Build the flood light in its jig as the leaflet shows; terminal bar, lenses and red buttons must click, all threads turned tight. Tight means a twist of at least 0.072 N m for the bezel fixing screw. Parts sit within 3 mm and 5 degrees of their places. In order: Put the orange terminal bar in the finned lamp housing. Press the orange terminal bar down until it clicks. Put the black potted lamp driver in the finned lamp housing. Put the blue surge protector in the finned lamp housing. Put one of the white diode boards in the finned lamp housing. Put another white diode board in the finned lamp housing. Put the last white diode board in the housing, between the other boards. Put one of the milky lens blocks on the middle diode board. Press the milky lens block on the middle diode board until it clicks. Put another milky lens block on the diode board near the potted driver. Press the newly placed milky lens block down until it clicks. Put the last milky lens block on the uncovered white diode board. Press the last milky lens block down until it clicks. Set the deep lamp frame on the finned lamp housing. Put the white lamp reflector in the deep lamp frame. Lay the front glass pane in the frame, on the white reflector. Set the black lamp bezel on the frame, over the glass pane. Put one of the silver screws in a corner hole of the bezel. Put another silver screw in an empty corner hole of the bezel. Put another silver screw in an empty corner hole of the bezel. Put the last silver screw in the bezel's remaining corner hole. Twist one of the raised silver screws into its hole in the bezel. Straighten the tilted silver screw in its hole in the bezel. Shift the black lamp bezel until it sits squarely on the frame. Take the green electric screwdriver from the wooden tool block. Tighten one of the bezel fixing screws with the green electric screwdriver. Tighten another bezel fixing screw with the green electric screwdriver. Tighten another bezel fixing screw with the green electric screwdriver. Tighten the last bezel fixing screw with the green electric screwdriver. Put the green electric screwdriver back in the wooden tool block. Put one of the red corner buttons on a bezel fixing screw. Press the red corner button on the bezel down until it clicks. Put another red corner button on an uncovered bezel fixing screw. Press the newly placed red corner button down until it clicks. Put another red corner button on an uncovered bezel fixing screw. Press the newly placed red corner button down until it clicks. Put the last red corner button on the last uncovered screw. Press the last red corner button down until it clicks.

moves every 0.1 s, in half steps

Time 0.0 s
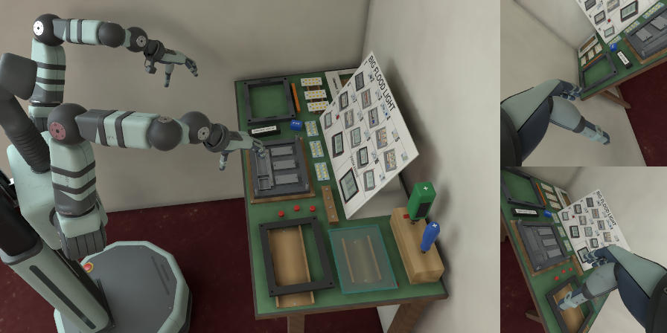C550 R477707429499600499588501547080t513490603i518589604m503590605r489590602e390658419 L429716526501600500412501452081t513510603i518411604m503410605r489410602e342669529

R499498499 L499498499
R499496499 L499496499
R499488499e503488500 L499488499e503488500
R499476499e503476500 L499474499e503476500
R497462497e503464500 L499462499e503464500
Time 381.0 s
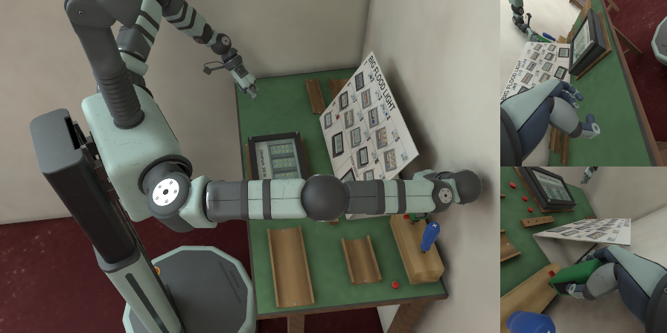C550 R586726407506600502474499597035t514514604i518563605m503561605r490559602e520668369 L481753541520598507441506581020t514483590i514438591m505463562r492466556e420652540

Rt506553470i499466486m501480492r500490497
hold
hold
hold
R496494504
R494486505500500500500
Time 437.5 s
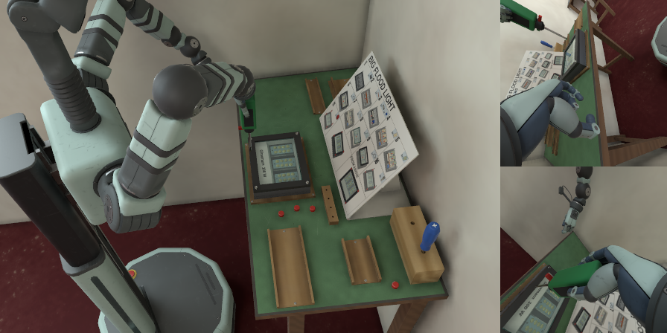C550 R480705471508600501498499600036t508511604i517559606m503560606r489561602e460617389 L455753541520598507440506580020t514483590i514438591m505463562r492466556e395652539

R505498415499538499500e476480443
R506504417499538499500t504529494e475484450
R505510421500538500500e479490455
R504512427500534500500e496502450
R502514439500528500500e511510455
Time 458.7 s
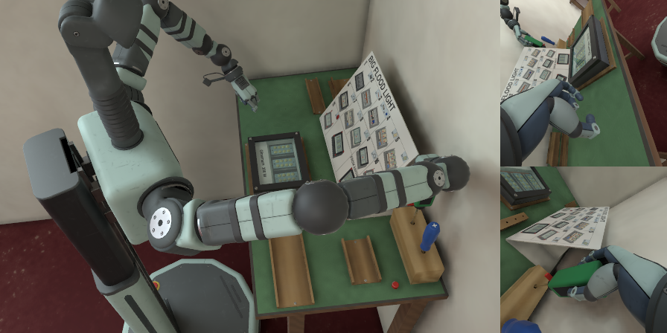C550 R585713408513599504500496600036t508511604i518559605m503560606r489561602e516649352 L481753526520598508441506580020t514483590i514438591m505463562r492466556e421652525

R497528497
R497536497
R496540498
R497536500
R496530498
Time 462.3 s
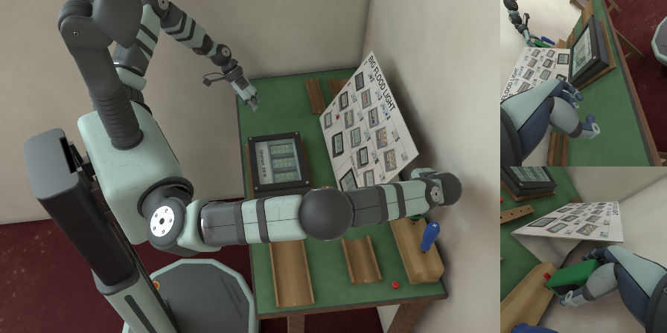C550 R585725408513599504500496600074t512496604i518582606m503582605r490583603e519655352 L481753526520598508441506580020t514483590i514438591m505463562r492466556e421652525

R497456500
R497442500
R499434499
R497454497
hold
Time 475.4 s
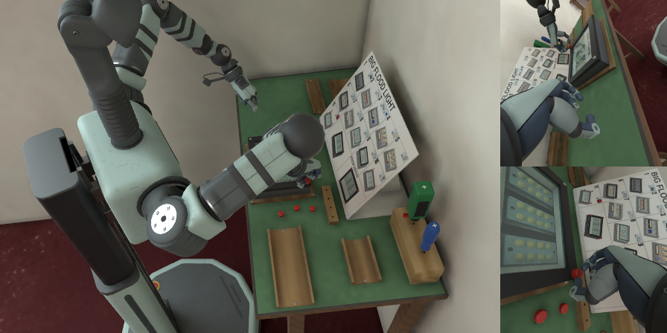C550 R522757447511599487570501571011t514522591i515554592m505537556r492535550e512654396 L481753527520598507441506580020t514483590i514438591m505463562r492466556e421652525

R507488505508500506500t500496500i499507500m500500504r500499503
R512496511515500514500t500498500i499504500m500500505r500499504
R515500514517500517500m500500504r500499503
R513500512515500514500t500501500r500500502
R505500506509500508500e514516477
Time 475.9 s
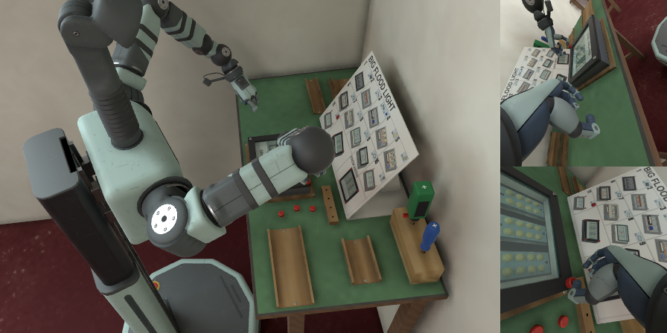C550 R525756450500600498570501571016t514519591i514559592m505536562r492534554e516655388 L482753526520598507441506580020t514483590i514438591m505463562r492466556e421652525

R500502503m500500501r500500501
R499508499
R497514497
R498516494
R498520494
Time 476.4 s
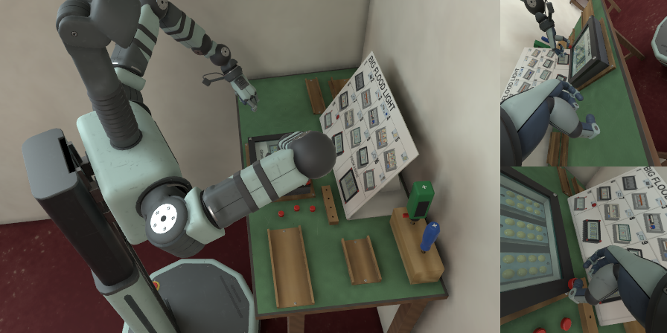C550 R524758451500600500570500571014t513521589i514559592m505536562r492534555e517657387 L481752526520598508441506580020t514483590i514438591m505463562r492466556e421652525

R499524496
R499526496499500501500
R502526496t502498503
R502526496
Rt502497505
hold
Rt503496506
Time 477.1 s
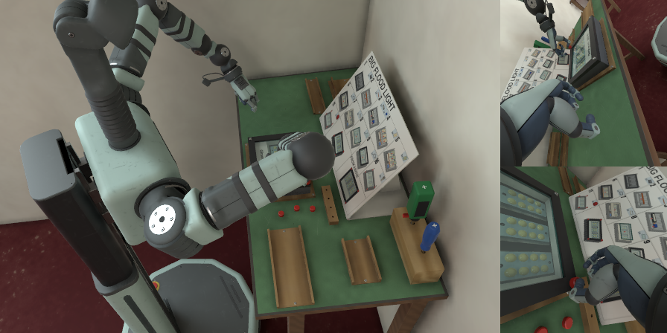C550 R524758450499600499570501571014t513521587i514559592m505536562r492534555e517658387 L481752526520598508441506580020t514483590i514438591m505463562r492466556e421653525

R502528496t503496507
R502530496t503495507
R499532496t503495507
hold
Rt504494508
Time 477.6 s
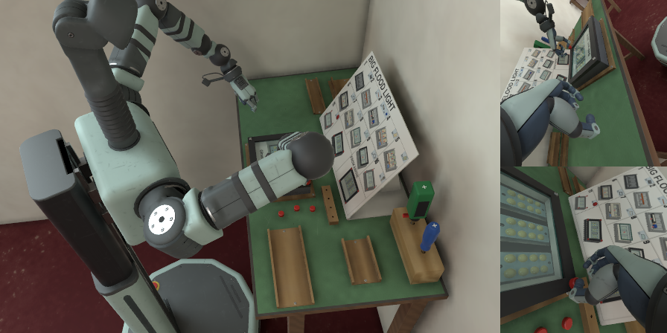C550 R524758451499600499570501571014t513521587i514559592m505536562r492534555e517658387 L481752526520598508441506580020t514483590i514438591m505463562r492466556e421653525

R500532494
hold
Rt504494507
R498530494t504494507
R499516496
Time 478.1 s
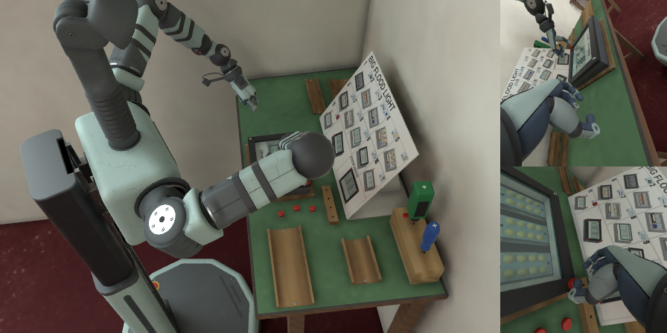C550 R525758451499600499570501571015t514520589i514559592m505536562r492534555e517658387 L481752526520598508441506580020t514483590i514438591m505463562r492466556e421653525

R500500497t505494507
R499494496
R496490496
R493490495t502497502
R495490497
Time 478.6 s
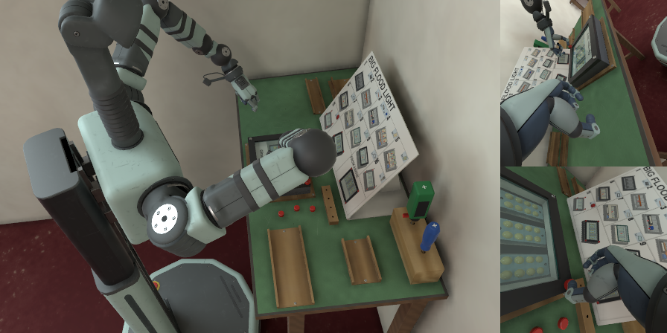C550 R525756451499600499570501571020t518515595i514559592m505536562r492534555e517655386 L481753527520598507441506580020t514483590i514438591m505463562r492466556e421652525

R497490497t497503497
R499492496501498499500t496504496
R499492490501488499500t497504496
R500492482500474500500
R500492473500460500500
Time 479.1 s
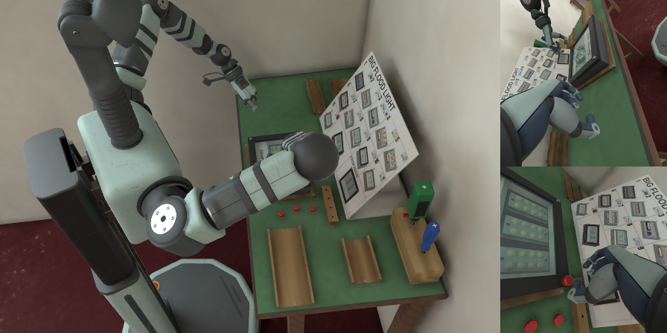C550 R525754449500600499564501577016t514519591i514559592m505536562r492534555e517654382 L481753527520598507441506580020t514483590i514438591m505463562r492466556e421652525

R499492469500448500500e515504430
R498492464500442500500e514508426
R498494462500438500500
R499496463500436500500
R499500463500434500500
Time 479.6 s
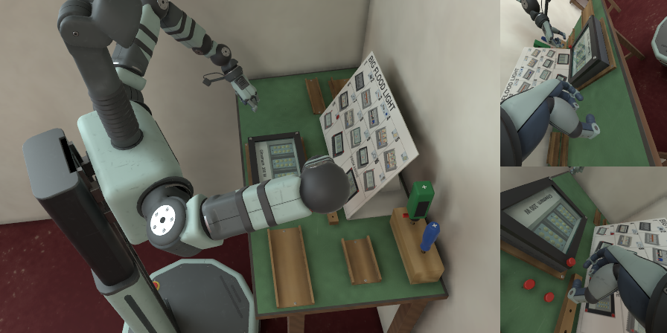C550 R524752440499600499512501599016t514519591i514559592m505536562r492534555e520654365 L481752526520598507441506580020t514483590i514438591m505463562r492466556e421652525

R499506463500434500500
R499516466500434500500
R499524472500436500500
R497530479500438500500
R497534484500444500500
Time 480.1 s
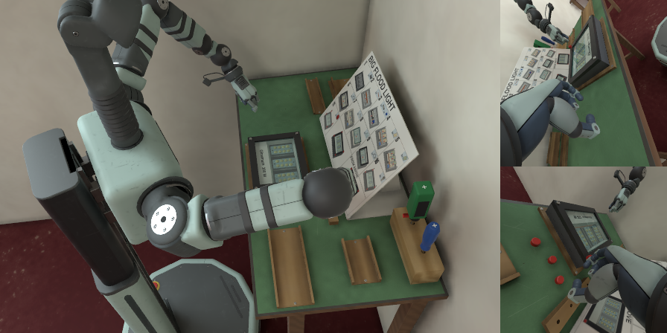C550 R524757433499600500456500590016t514519591i514559592m505536562r492534555e521657365 L481752526520598508441506580020t514483590i514438591m505463562r492466556e421652525

R496538490500454500500
R496540493500474500500
R496538496
R497528497
R499518499500500500500
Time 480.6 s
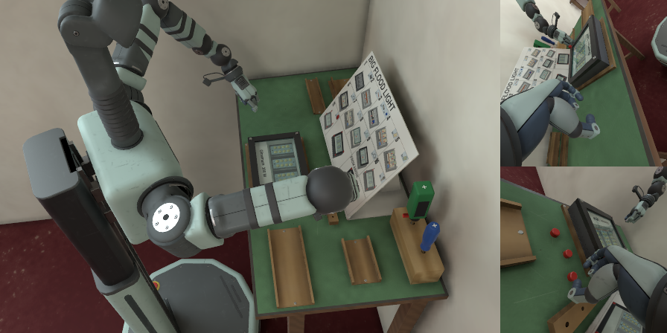C550 R524766432499600500442500582016t514519591i514559592m505536562r492534555e522664371 L481753527520598507441506580020t514483590i514438591m505463562r492466556e421652525

hold
R499502499
hold
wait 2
R500508500
R500516500
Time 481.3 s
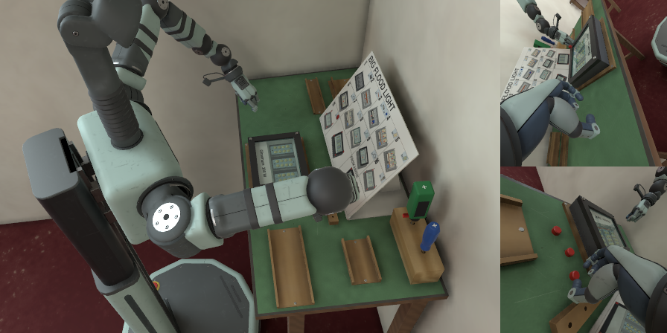C550 R524768432499600499442500582016t514519591i514559592m505536562r492534555e523665371 L481752527520598507441506580020t514483590i514438591m505463562r492466556e421652525

R499518499
R499516499500500500500
R499512499
R499510499
R499506499
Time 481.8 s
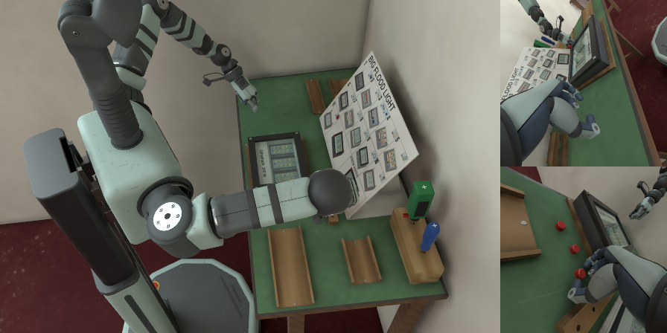C550 R524772432499600499442500582016t514519591i514559592m505536562r492534555e523669373 L481753527520598507441506580020t514483590i514438591m505463562r492466556e421652525

R499504499
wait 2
Ri500498500
Rt500504500i500495500
hold
Rt501504500i501495500
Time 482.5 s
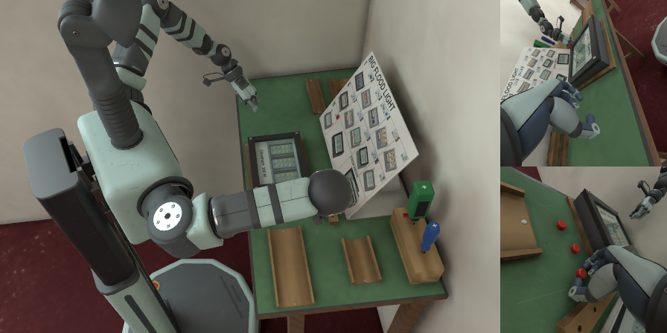C550 R524772432499600499442500582010t514523591i514555592m505536562r492534555e523669373 L481753527520598507441506580020t514483590i514438591m505463562r492466556e421652525

Ri501495500
Rt500502500i500495500
Rt500502500i501495500
Rt499499499i500499499
Rt500502498i501498498m500500498r500500498
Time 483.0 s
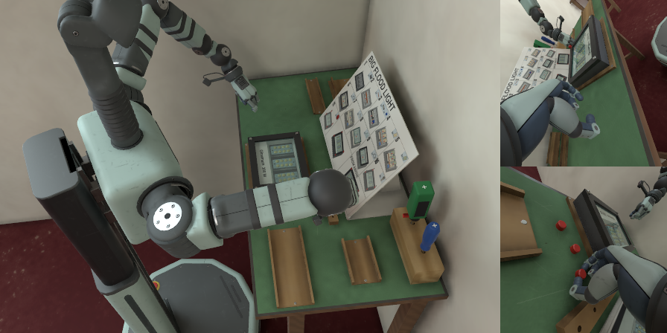C550 R524772432499600499442500582007t514523591i515551592m505536562r492534555e523669373 L481753527520598507441506580020t514483590i514438591m505463562r492466556e421652525

Ri500498498m500500497
Rt500504499i500497499r500500497
Rm500500497
Rm500500497r500500498
Rt501502499r500501498
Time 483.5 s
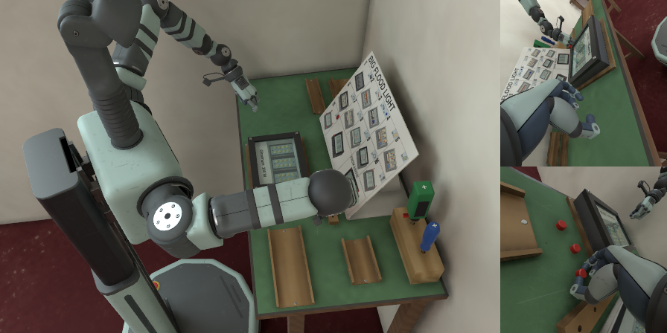C550 R524772432499600499442500582006t514525590i515550592m506537558r492534552e523669373 L481753527520598507441506580020t514483590i514438591m505463562r492466556e421652525

Rm500500498
hold
R500498497e502508496
R499492499
R497474497
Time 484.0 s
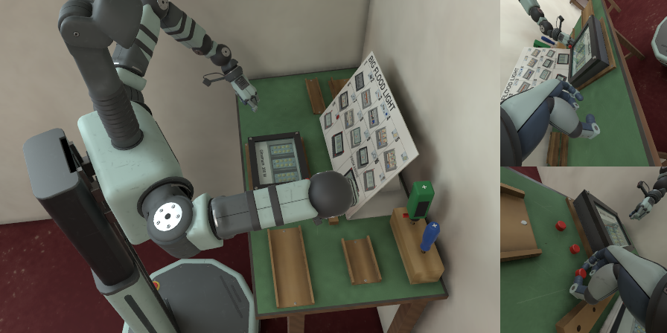C550 R524771432499600499442500582006t515525590i515551592m506537556r492535550e523669372 L481753527520598507441506580020t514483590i514438591m505463562r492466556e421653525

R493454498
R473438503
R450430507
R424442511
R406462514
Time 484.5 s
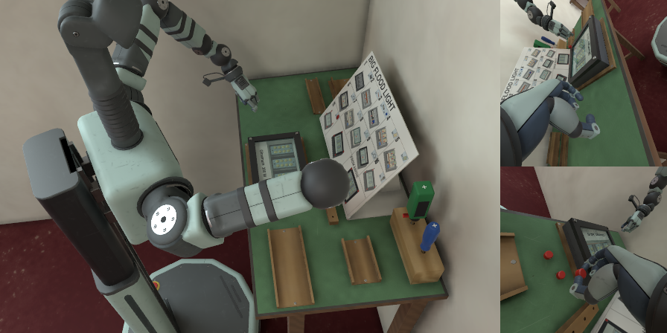C550 R512757434499600499442500582006t515525590i515551592m506537556r492535550e520657369 L481752526520598507441506580020t514483590i514438591m505463562r492466556e421652525

R394480519
R394490522e494490527
R400492529e495498537
R410490534
R431494534
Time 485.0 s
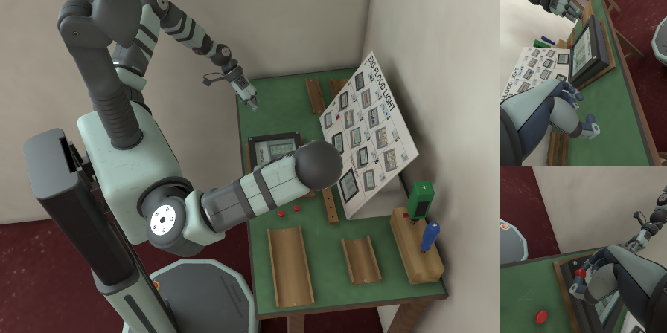C550 R489754440499600499442501582006t515525590i515551592m506537556r492535550e518653377 L481753527520598507441506580020t514483590i514438591m505463562r492466556e421653525

R454500530
R478506517
R493510504
R500508497
hold
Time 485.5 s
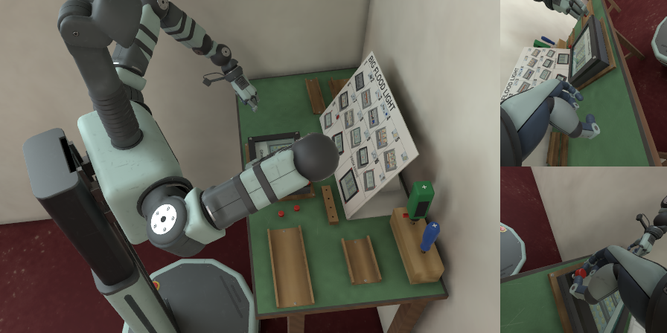C550 R483756445499600499442500582006t515525590i515551592m506537556r492535550e517654383 L481753527520598507441506580020t514483590i514438591m505463562r492466556e421652525

hold
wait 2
R502506496506500500500
R503512495510500502500
R500512494508498501500
R500508497
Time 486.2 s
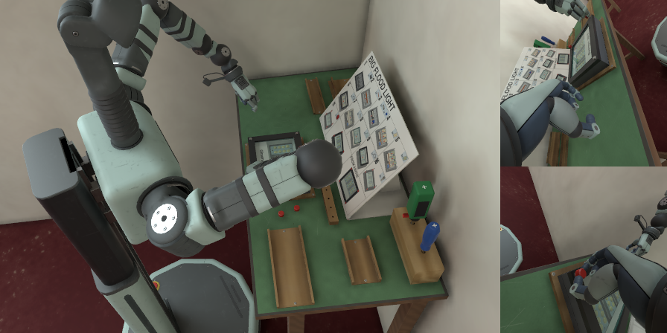C550 R484758445498600504442496581006t515525590i515551592m506537556r492535550e519657381 L481753527520598507441506580020t514483590i514438591m505463562r492466556e421652525

R499506499t499502499i501496498r500501499
R499504499
R499504499
R500504497
R500504497
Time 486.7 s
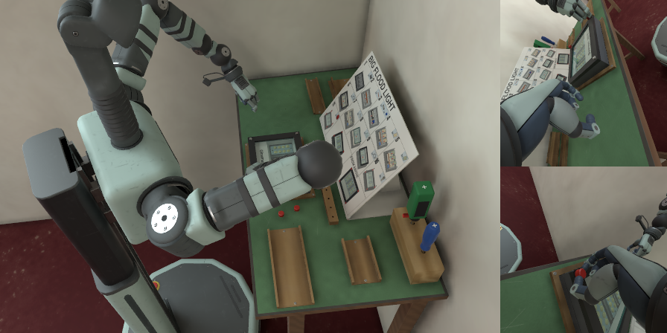C550 R484759445499600504442496581005t515525590i515550592m506537556r492536550e519659381 L481753527520598507441506580020t514483590i514438591m505463562r492466556e421652525

R500502497
R500502497
R500502497
hold
R500502497
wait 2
Rt500501500i500498499
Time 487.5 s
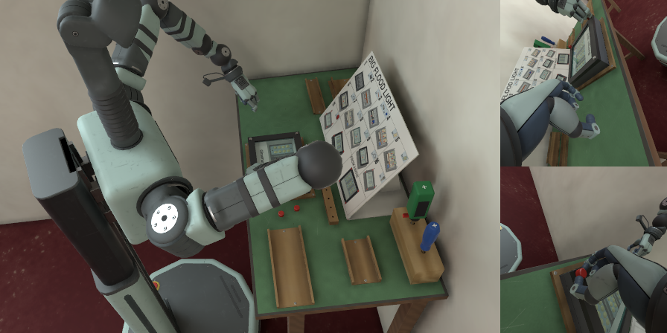C550 R484759445499600504442496581005t515525590i515550591m506537556r492536550e519659382 L481753527520598507441506580020t514483590i514438591m505463562r492466556e421653525

R500500497t500500501i500499500
R500498497t500499500i500501500
R500496497
R500492497t500498500i500501500
R497486497t500498500i500501500
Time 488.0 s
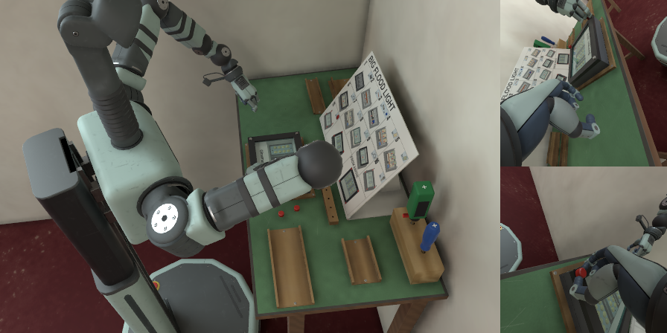C550 R484759445499600504442496581008t515524590i515552592m506537556r492536550e519658381 L481753527520598507441506580020t514483590i514438591m505463562r492466556e421653525

R497480497t499495500i499505500
R497480500t499495500i499507500m500500503r500499503
R493488507t499497500m500500505r500499504
R487494512r500499504
R484498515m500500503r500499503
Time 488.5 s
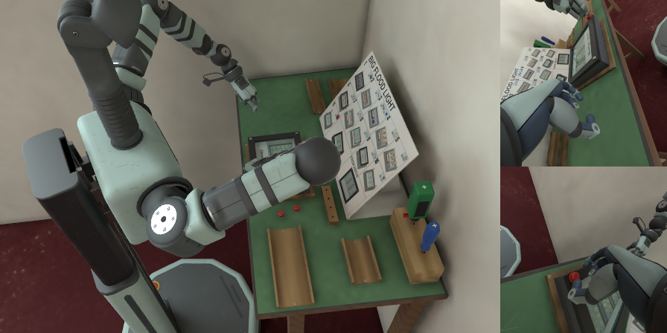C550 R482756446499600504442496581016t514519590i514559592m506536560r492534553e518656382 L481753527520598507441506580020t514483590i514438591m505463562r492466556e421652525

R485500513
R490502506m500500501
R496504501r500500501
R500508497
R499514496
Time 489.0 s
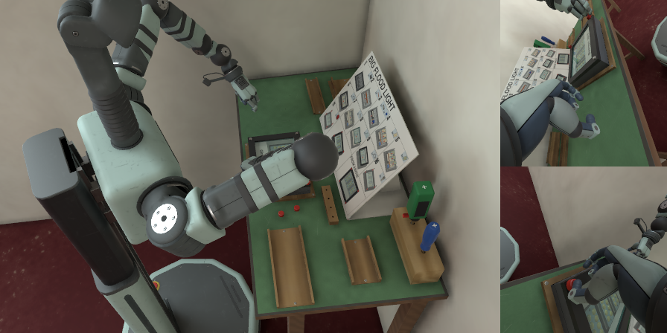C550 R481757448499600504442496581016t514519590i514559592m506536562r492534555e518657385 L481753527520598507441506580020t514483590i514438591m505463562r492466556e421652525

R499514496
R499516496t501500501
R500520497t501500502
R500524497
R499526496
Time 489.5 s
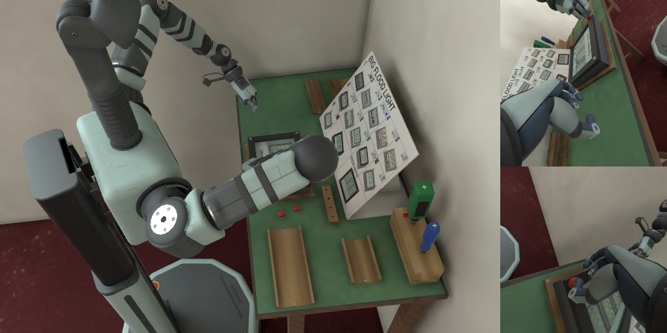C550 R481758448499600504442496581015t513520588i514559592m506536562r492534555e518657385 L481752526520598508441506580020t514483590i514438591m505463562r492466556e421653525

R497530497
Rt501498505
hold
R499528499500500503500t502496507
hold
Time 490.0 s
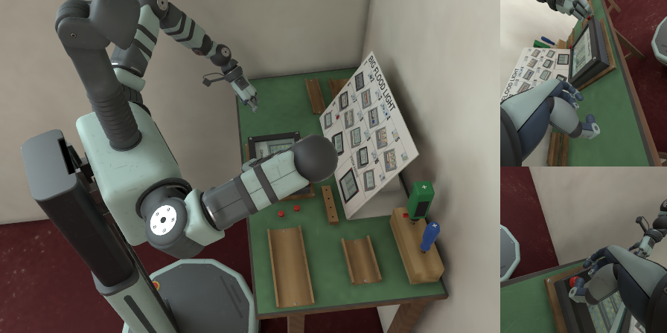C550 R481758447500600504442497581013t513522586i514559592m506536562r492534555e518658385 L481752526520598508441506580020t514483590i514438591m505463562r492466556e421653525

Rt502495508
hold
R496526498 Lt500499500i500501500
R496512498t501494508 Lt500498500i500502500
R496498498 L500498497t501490497i502509497m500500498r500500498
R496492498t501494507 L504490478t500498500i500502501m500501500r500501500
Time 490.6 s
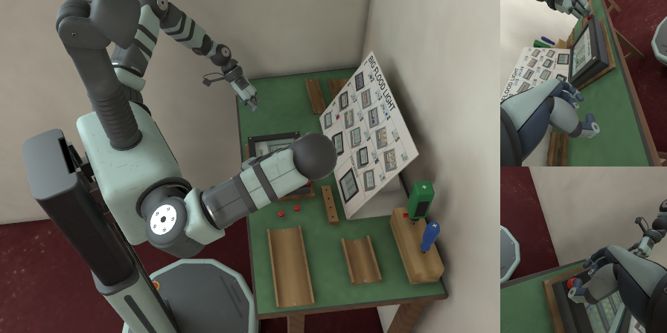C550 R481757448499600503442497581015t514520591i514559592m506536562r492534555e517656386 L481753526520598507441506580015t514480590i514441590m505463562r492466555e421653525

R497490497e505500488 L510478451500500503500t501494499i501506499m500500499r500500499
R499488493 L516470424498500504500t500504502i499497502m500500501r500500501
R499490493t500498501 L520470405497502505500t500503501
R500490497t500502497 L522470398497502505500
R500492497500502500500t499504495 L522472398498502507500
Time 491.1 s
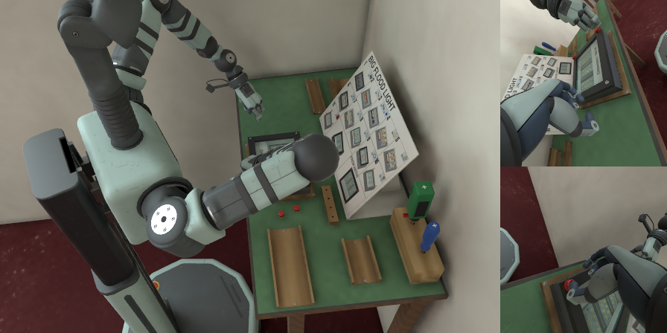C550 R481754448498600504442496581019t515516595i514559592m506536562r492534555e517655384 L486746507517598506441505581015t514480591i514441592m505463562r492466555e425644519

R509484484500508500500 L523474399
R522476464500516500500 L522474398498500504500
R537470446500526500500 L522480395497500505500
R545466433500534500500 L522488392498502507500
R551468428497536500500 L523500394498502507500
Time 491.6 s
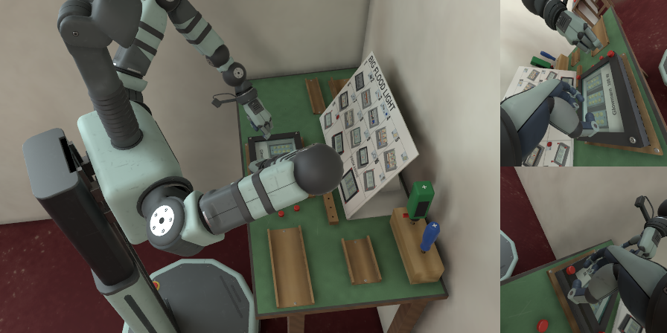C550 R487748438499600504457496590016t514519591i514559592m506536562r492534555e517650370 L491741481511599504442503581016t514480591i514441592m505463562r492466555e435637508

R553470427497536500500 L525508395497502505500
R554476425497536500500 L523520397497502505500
R553480424497538500500 L523526399497500505500
R554488422499538501500 L521530401498500504500
R554494422499536501500e472512402 L520532402498502504500e562534453
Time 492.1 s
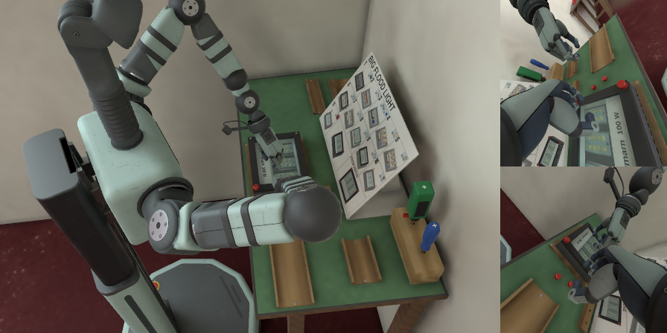C550 R502742419500600502489498599016t514519591i514559592m506536562r492534555e512645344 L498746455506600502442502582016t514480591i514441592m505463562r492466555e452640496

R553500424497534500500e470518409 L520536402497502505500
R551504428497534500500 L520540405
R543508440497530500500 L519548416498500504500
R532508455499522501500 L514554431498502504500
R516506475497512500500 L508552458
